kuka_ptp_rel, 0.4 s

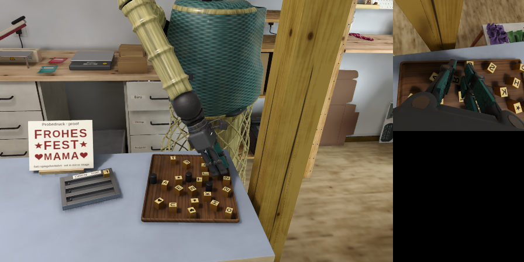R joints 129 -10 45 114 -2 -9 114, 489 297 890, -11 49 -87, 98 22 -1, 21. Torso joints 629. Base. Camera 1269 607 1460, -79 -40 -47, -48 88 4

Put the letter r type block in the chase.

PTP_REL {A1 0.78, A2 2.59, A3 1.49, A4 -0.67, A5 -3.33, A6 -5.26, A7 -0.86}
GRIP(0.0)
